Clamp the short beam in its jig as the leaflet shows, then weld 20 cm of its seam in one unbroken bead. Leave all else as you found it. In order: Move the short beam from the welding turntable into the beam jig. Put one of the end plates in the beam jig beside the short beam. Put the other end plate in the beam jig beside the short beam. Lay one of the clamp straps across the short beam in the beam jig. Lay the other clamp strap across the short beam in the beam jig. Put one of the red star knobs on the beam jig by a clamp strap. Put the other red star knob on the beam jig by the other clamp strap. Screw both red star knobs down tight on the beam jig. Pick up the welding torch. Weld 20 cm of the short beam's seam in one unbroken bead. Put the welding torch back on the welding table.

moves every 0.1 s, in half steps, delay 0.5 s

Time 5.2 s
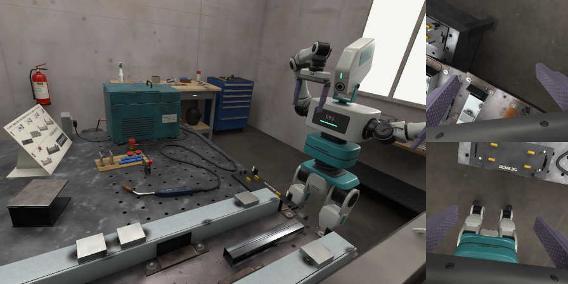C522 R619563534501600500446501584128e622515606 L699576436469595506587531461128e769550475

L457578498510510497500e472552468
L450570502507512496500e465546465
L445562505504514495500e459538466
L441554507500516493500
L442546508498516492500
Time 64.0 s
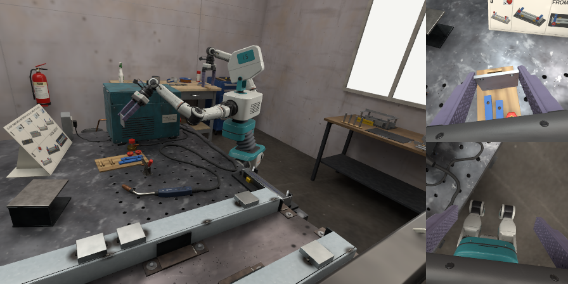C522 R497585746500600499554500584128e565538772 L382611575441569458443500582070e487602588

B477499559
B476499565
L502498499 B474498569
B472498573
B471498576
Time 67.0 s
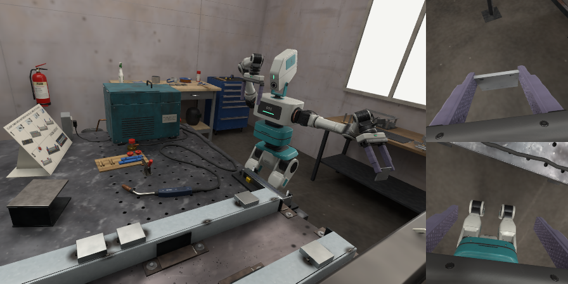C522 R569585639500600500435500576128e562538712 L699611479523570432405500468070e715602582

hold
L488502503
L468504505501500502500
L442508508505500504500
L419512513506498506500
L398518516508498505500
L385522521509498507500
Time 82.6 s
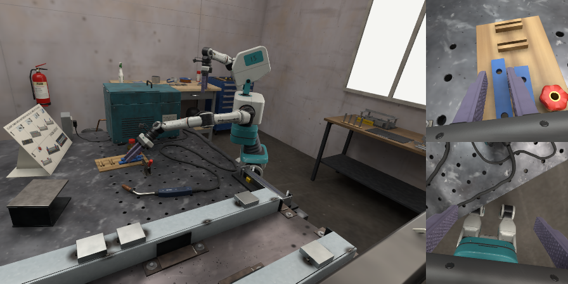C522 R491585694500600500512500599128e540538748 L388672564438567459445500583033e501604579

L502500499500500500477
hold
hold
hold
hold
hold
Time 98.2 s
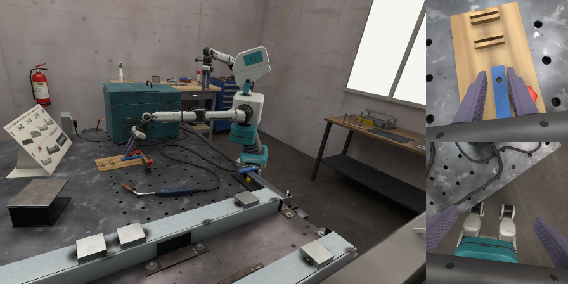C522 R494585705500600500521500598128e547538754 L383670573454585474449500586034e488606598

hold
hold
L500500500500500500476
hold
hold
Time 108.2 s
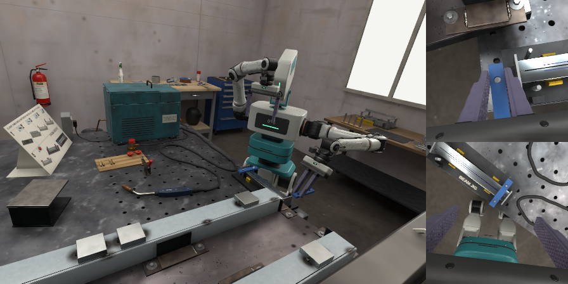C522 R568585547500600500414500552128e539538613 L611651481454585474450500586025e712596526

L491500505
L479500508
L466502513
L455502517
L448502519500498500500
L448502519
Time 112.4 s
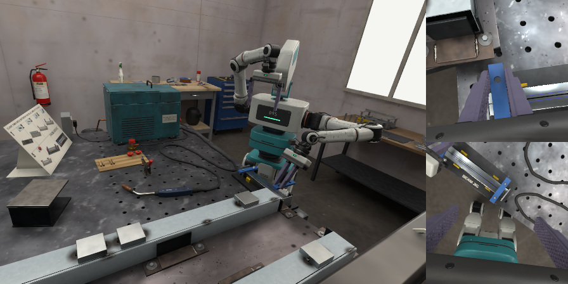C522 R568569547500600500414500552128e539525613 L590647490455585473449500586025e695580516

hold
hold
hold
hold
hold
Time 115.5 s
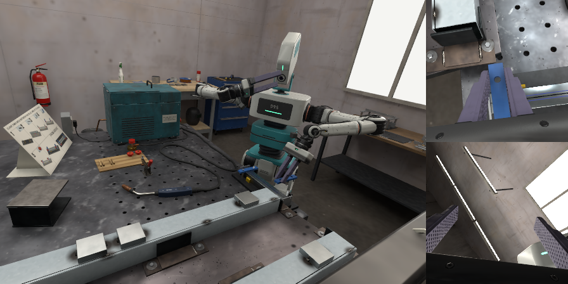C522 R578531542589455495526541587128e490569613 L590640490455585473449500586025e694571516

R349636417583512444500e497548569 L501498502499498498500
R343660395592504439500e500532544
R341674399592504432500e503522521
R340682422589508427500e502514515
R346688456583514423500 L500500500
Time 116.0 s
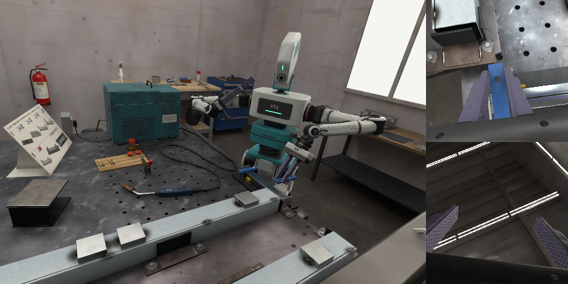C522 R534545523543434439548460578128e483595636 L590640490455585473449500586025e694571516

R370684481577520434500
R413668498573518459500
R447648513569510487500e496478486
R459630529568506504500e494460485
R458614548566506510500e494456485
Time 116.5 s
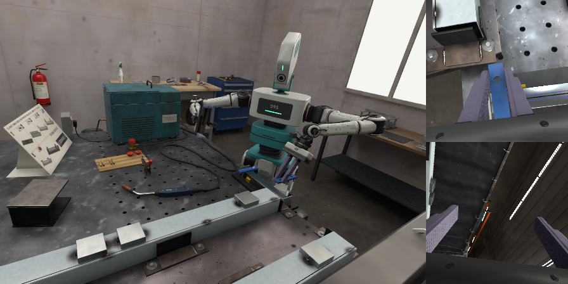C522 R492593502510488401498401512128e483600644 L590640490455585473448500586025e694571516

R455602566564506511500e495456487
R451586578560508511500e497462490
R447572587557510510500e498462492
R446556594556512509500e498460489
R447540599552514506500e499464494
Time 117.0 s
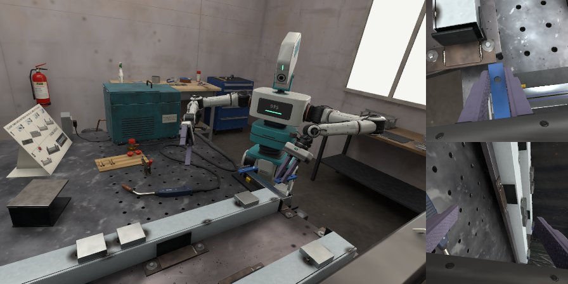C522 R478630506502544410482412457128e482596642 L590639490455585472448501586025e694570516

R451526601548514507500e500466496 Le500500500
R453516602545514506500e502466499
R457504597542512508500e501468495
R462496590540508509500e502472496
R468486575534500510500e502472492
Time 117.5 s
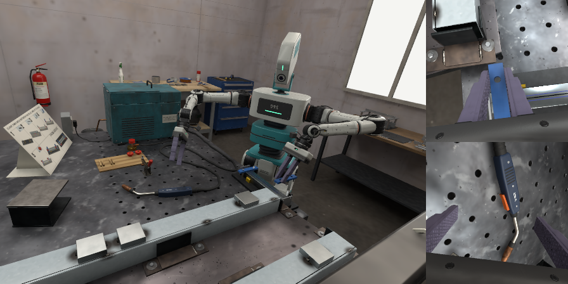C522 R464650529490584446482446418128e481585640 L590640490455585473448500586025e694571516

R475482552529490513500e504472491
R481482534523484515500e504474491
R485482523517484513500e504476491
R487482517515484510500e504480495
R489486513512486509500e503484494
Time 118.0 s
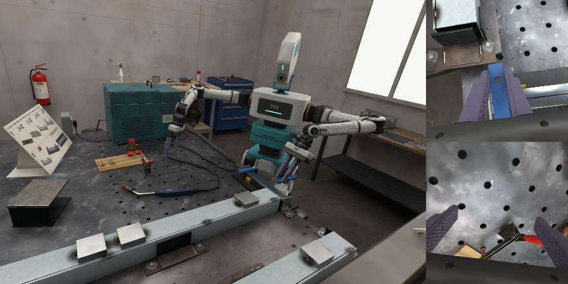C522 R452652556480597484476479405128e481577640 L590639490455585473448500586025e694571516

R492490510509492507500e502488496
R495492508506494506500e502492499
hold
hold
hold
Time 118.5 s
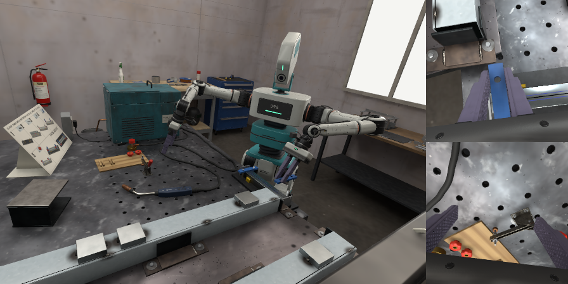C522 R447647564470595498491495401128e482570638 L590639490455585473448500586025e694571516

R487504505501500502460 L500500500500500500510
R470508513500498504460 L500502500500500500506
R448512522498498508460 L501506502
R428518531498498513500 L501514502
R409522539500496516460 L501530502
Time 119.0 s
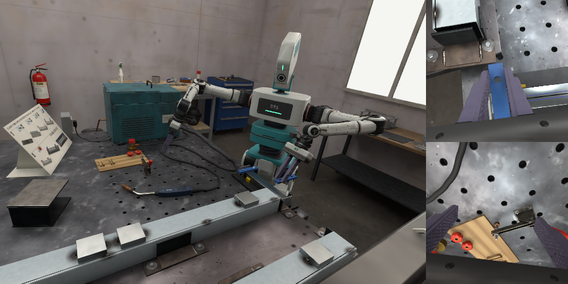C522 R446645565467594500495499400128e483568638 L590639490455585473448500586025e694571516

R396524548501496518460e497514523 L500542500
R391524551500496519500e497516523 L500550500
R394522553501496521500e497522523 L504550502
R407520550502496520500e497526518 L510530508503496498500
R420516542503496517500e499524514 L519504517509492495500
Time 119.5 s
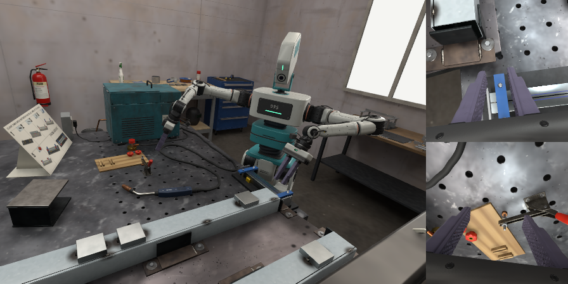C522 R430649573459591500497498400088e482572642 L590643490455585473448500586031e694572515

R444510531500498512500 L534472534516486488500
R464506521500498507500 L550450549522480482500
R482502508 L562438558526474478500
L571438565529470474500e512462512
L572436567526470473500e507460512
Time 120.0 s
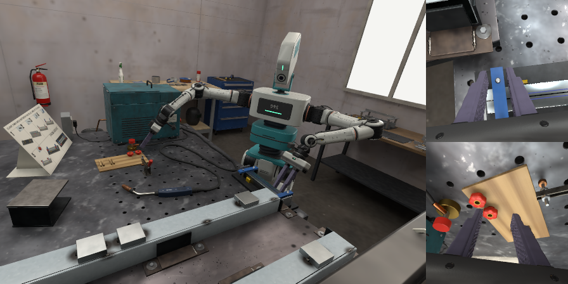C522 R406655585445584499501500400048e481577646 L591652491457586473447499585031e693575514

L570434563526470473500e503458512
L562438558521472473500e498464508
L553446550516476476500e497472506
L540462537513484483500
L525476522509490488500
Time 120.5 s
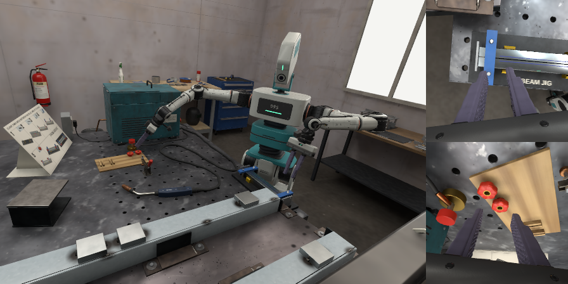C522 R399656589442581499502500400048e481579648 L609636507481597487426494567031e697566518

L512488509
hold
L501500502
hold
R499502503
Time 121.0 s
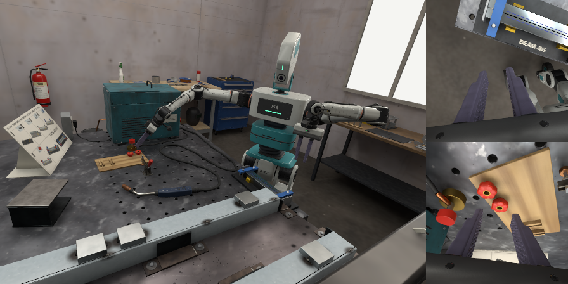C522 R399656589442581499502500400048e481579648 L622624519499600499414500552031e697560520

R498512508
R495524515
R490542522
R487558526
R492558518
R498546508
R499530503
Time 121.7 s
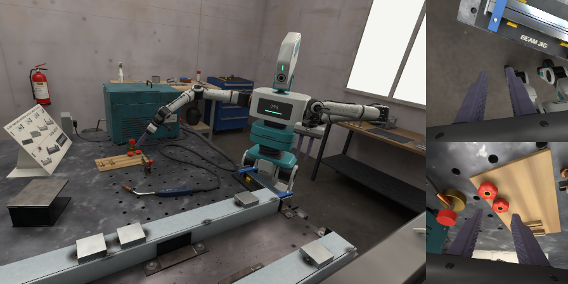C522 R399658590442581499502500400048e481580648 L622623519500600500414501551031e697559520

R498516501
R500506500
hold
hold
hold
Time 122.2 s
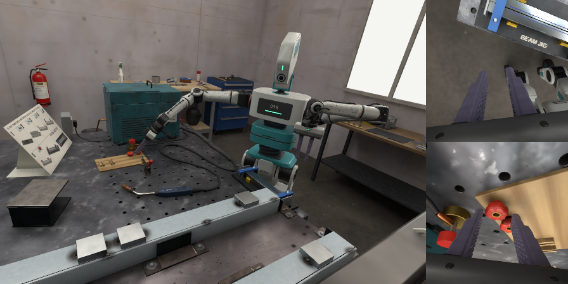C522 R397671595442581499502500400048e481585647 L622623519500600500414501551031e697559520

R500500500500500500470
hold
hold
hold
hold
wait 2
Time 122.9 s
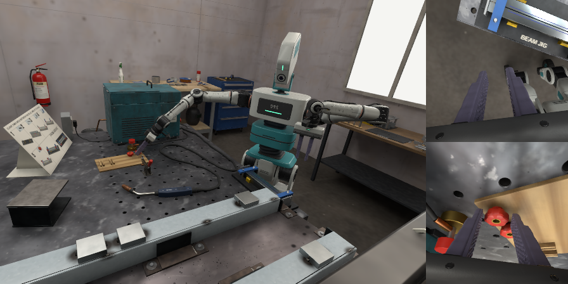C522 R396673595442581499502500400048e481586647 L622623519500600500414501551031e697559520

hold
R500494500
R500486500
R503470498500502500500
R510456497499504498500e499476514
R527448491494512494500e501472513
R549452485488522488500e502472515
R576462476484532484500
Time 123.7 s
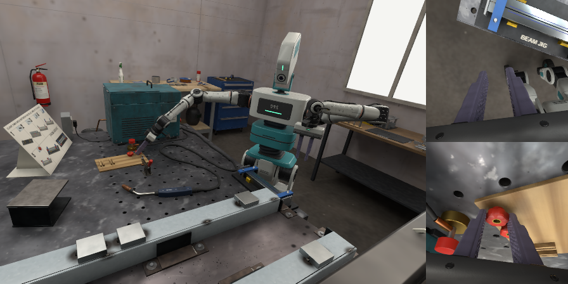C522 R396672595442581499502500400036e481586647 L622623519500600500414501551031e697559520

R598474470481540479500
R611482467479546475500
R614486465480550474500
R616488464483552475500e500486481
R619490465486552476500e500486477
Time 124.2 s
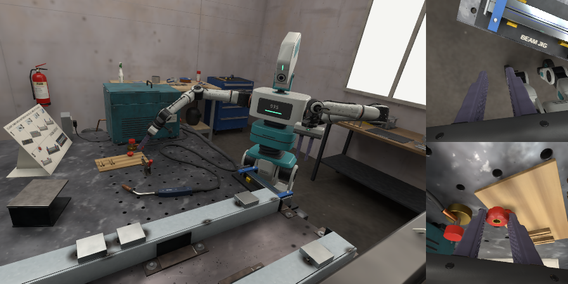C522 R402661593445583500493495400036e481580651 L622623519501600500414501551031e697559520

R620490467490554476500e501488469
R620488467492556475500e502490471
R620488467493556476500e501494467
R621490468496554477500e502494464
R623490469500556477500e504490456
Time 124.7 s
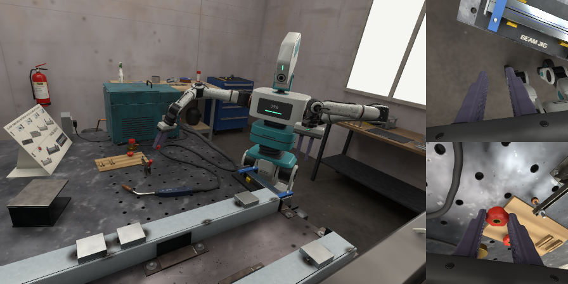C522 R435655582466594503445483418036e481576650 L622623519500600500414501551031e697559520

R626490470503558477500e505492458
R626490470507558480500e507494456
R624490471509556481500e509496448
R623490472512556481500e511498447
R621490473513554483500e513496451
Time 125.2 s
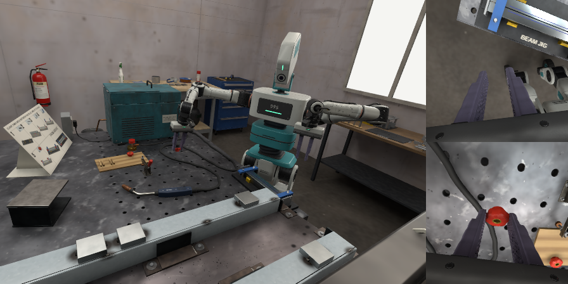C522 R467652574489599509410494458036e482573640 L622623519500600499414501551031e697559520

R620492476516554484500e515498447
R620492476520554483500e517504446
R620492476524554486500e520504444
R620490476525552488500e523504445
R620490476526550489500e526504445
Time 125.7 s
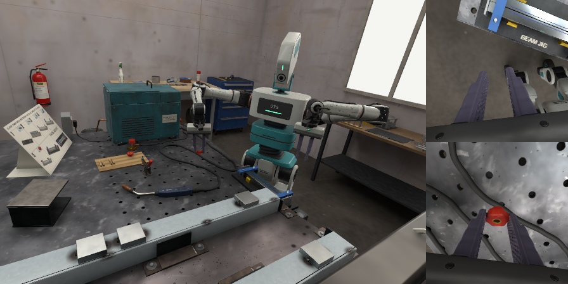C522 R501649566513598517401511511036e484572627 L622623519500600499414501551031e697559520

R617492478529550490500e529504446
R607494481528546493500
R592494483525538495500
R566496486518526494500
R540498493511516496500
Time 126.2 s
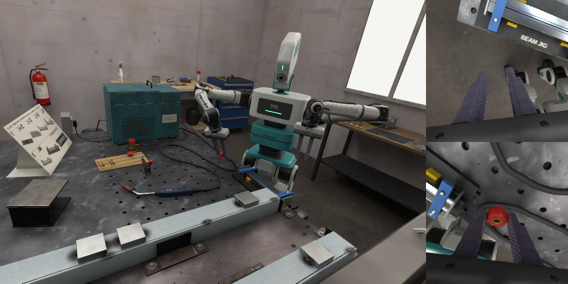C522 R531646559532591524418515555036e489572615 L622623519501600500414501551031e697559520

R517498497505508497500
R504500500
hold
hold
R508504502
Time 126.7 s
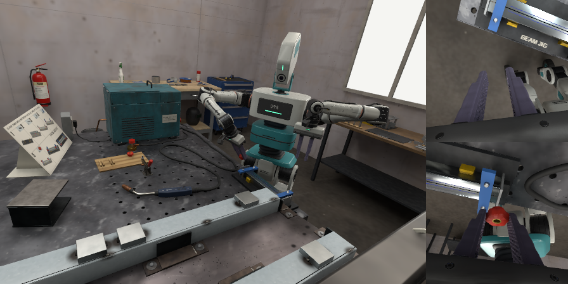C522 R558645554549582531446501584036e496574601 L622623519500600500414501551031e697559520

R519508505
R536516509
R548520511e511498487
R554522512e513502483
R550522510e513508483
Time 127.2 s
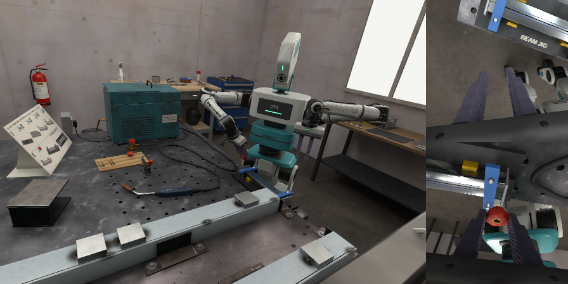C522 R560644554550581530448500585036e496574601 L622623519500600500414501551031e697559520

R538524510
R523522507
R511518503
R504516500
R500514500
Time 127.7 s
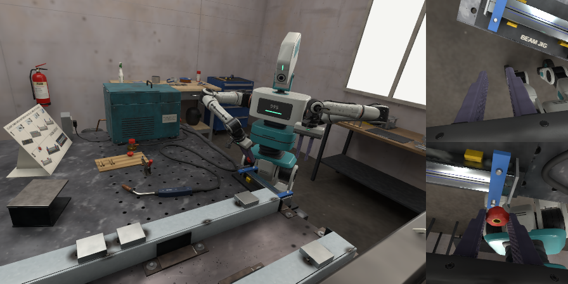C522 R571650557550581531448500585036e499576597 L622623519500600500414501551031e697559520

R500512500
R499512498
R499510498
R500508500
hold
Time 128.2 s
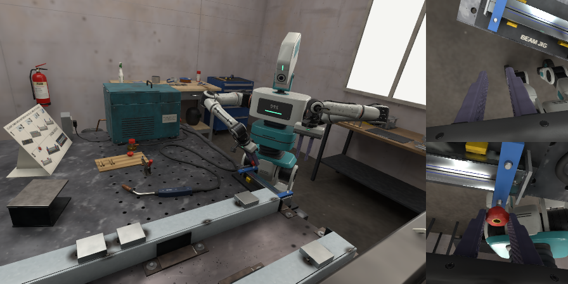C522 R576655558550581531448500585036e500578596 L622623519500600500414501551031e697559520

R500506500
hold
hold
R500506500498500501512
hold
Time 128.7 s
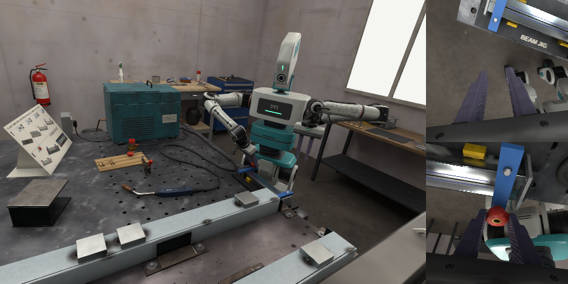C522 R576657558550581531448499585036e501580595 L622623519500600499414501551031e697559520

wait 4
R500494500
R500488500
R495476499497498499500
R484462496496496500500
R464454494488488503500
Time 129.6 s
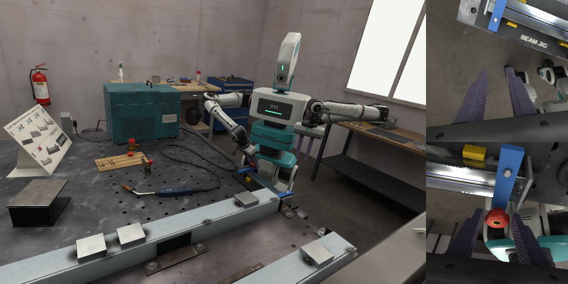C522 R576658558549581531448500585048e501580595 L622623519500600500414501551031e697559520

R438456490479478503500e481462530
R413464486471468506500
R393476484466460509500
R381484484465456511500
R376490487468454512500
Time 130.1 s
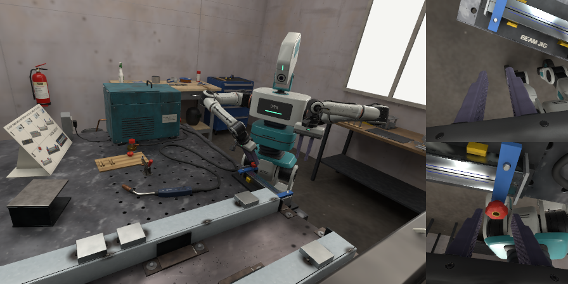C522 R572650557548583528444504583048e498575598 L622623519500600500414501551031e697559520

R373492489470452516500e478486545
R374494491472452519500
R374496495475452521500
R373498498478452522500
R373500501484452524500e487494538
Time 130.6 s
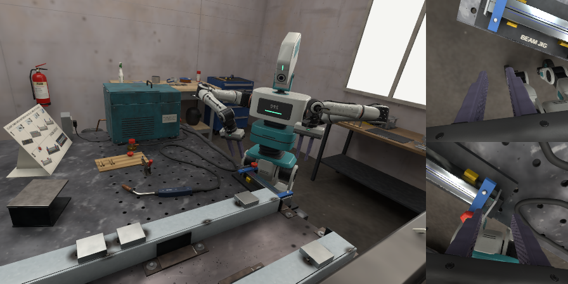C522 R542644553532593516417520552048e491570611 L622623519500600500414501551031e697559520

R374500502486452524500
R373502505488450528500
R371504509491450528500
R373506512496452528500e492502533
R375508516501452530500e494500529
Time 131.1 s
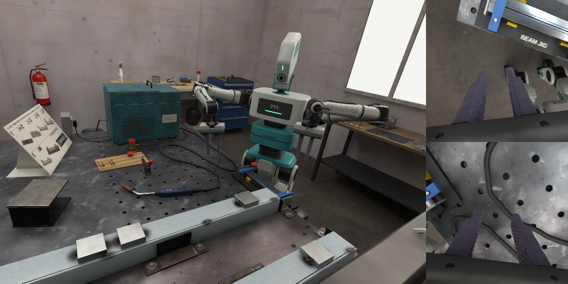C522 R507643553510599504401510506048e486569623 L622623519500600500414501551031e697559520

R376506518504454530500e495504526
R378508521506454529500e495506526
R379510523508454530500
R379512527511456531500
R381516531516456530500
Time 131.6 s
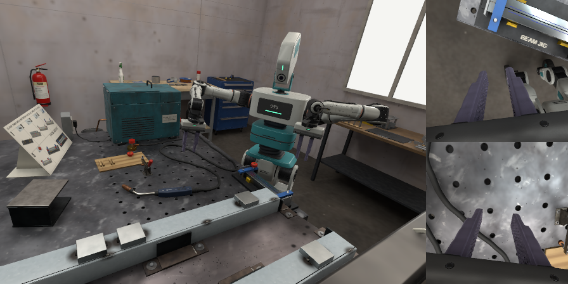C522 R472644556485599496409485460048e483570633 L622623519500600500414501551031e697559520

R382516532518458531500e496512514
R384518536521460532500e498508513
R383518539525460531500e499512510
R385522542529460529500e498514501
R389524544531462528500
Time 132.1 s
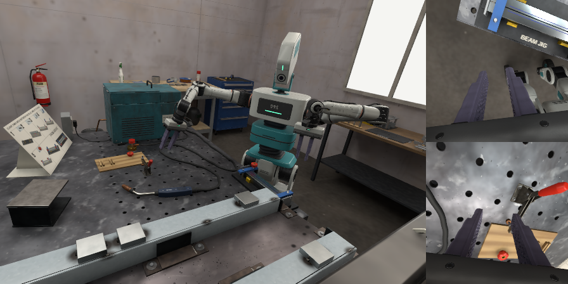C522 R439647563461592494441470425048e482573639 L622623519500600500414501551031e697559520

R397526542531466528500
R409526539529470525500
R432522531523478519500e499530494
R457516521517486513500
R476508510510492508500
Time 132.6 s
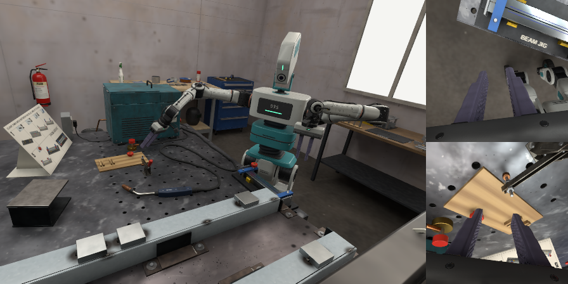C522 R407652575439580497481482404048e481576640 L622623519500600499414501551031e697559520

hold
hold
hold
hold
R496512505
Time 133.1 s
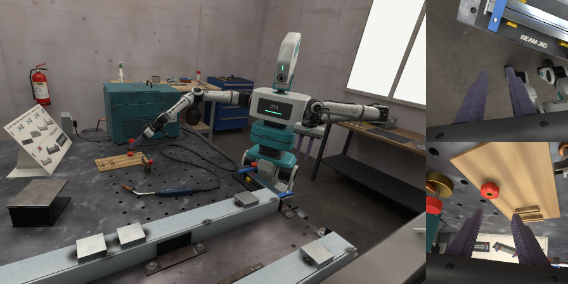C522 R390657583428570500501500400048e481582639 L622623519500600500414501551031e697559520

R490526511
R482542517
R481552518
R485554514
R492546507
R498530501
